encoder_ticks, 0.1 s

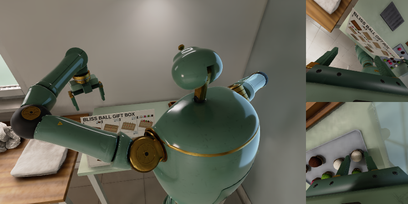R joints 49 85 -89 125 -140 69 72, 259 -387 32, 0 0 -100, -67 -74 1, 42. L joints 137 51 -112 101 160 -121 88, 425 277 433, 0 0 -100, 0 -100 0, 110. Torso joints 415. Base. Camera -248 383 891, 66 -44 -61, -58 -81 -3
2609,3011,1035,3467,451,2830,2869,42,3610,2624,774,3192,3864,673,3050,110,415,0,0,2048

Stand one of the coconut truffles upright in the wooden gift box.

2610,3011,1036,3467,453,2831,2867,28,3610,2624,774,3192,3864,673,3050,110,415,0,0,2048
